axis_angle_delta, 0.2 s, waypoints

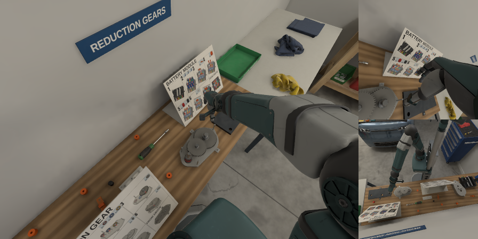R 334 476 264, 8 1 -100, 44 90 4, 63, tips 15 1 126, 19 93 127, 4 66 118. Base. Head 53 58. Camera -18 228 842, 32 42 -85, 80 -60 0

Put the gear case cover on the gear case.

position: 0.0 0.1 0.0; rotation: 0.25 -0.15 0.96 0.6; gripper: 9.6; thumb: 0.1 -1.3 -0.4; index: 0.6 1.2 -0.2; middle: 0.3 4.0 0.7
base: 0.0 0.0 0.0
head: -0.5 0.0
